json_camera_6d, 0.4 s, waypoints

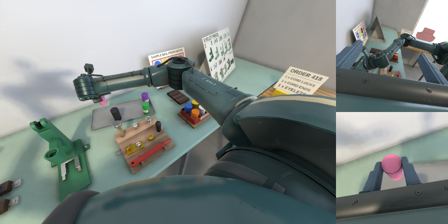R -336 -89 559, -38 -6 92, 88 -34 34, 37. L -399 -122 175, 82 -35 45, 57 53 -63, 110. Base. Head -36 45. Camera 467, 0 -71 -70
{"right": {"position": [-0.336, -0.089, 0.559], "rotation": [-0.294, -0.938, -0.184, 0.876, -0.341, 0.340], "gripper": 0.037}, "left": {"position": [-0.399, -0.122, 0.175], "rotation": [0.017, -0.773, -0.634, 0.575, 0.526, -0.627], "gripper": 0.110}, "base": [0.000, 0.000, 0.000], "head": [-0.633, 0.781]}

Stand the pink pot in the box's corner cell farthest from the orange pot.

{"right": {"position": [-0.195, -0.110, 0.562], "rotation": [-0.249, -0.955, -0.161, 0.913, -0.287, 0.290], "gripper": 0.035}, "left": {"position": [-0.399, -0.122, 0.175], "rotation": [0.018, -0.774, -0.633, 0.575, 0.526, -0.626], "gripper": 0.110}, "base": [0.000, 0.000, 0.000], "head": [-0.632, 0.781]}
